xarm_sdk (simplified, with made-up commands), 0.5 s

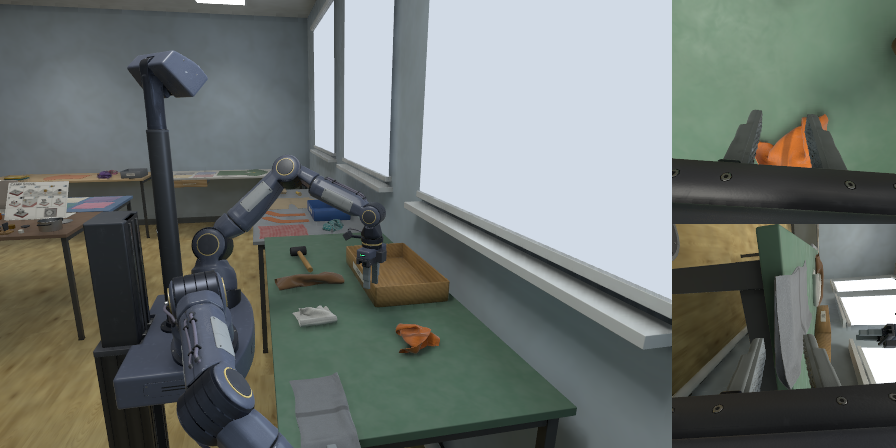R 329 -418 4, 1 98 -20, 1 20 98, 36. L 551 71 182, -1 0 -100, 72 69 0, 41. Base. Camera 198 -1098 688, 19 95 -25, 98 -20 0
right.set_servo_cartesian([329.2, -418.5, 4.3, 101.5, -0.2, 179.2])
right.set_gripper_position(279)
left.set_servo_cartesian([551.4, 71.0, 182.2, -179.7, -0.2, 133.5])
left.set_gripper_position(318)
base.move(0.0, 0.0, 0.0)

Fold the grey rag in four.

right.set_servo_cartesian([328.9, -405.3, 1.9, 100.9, -0.2, 179.3])
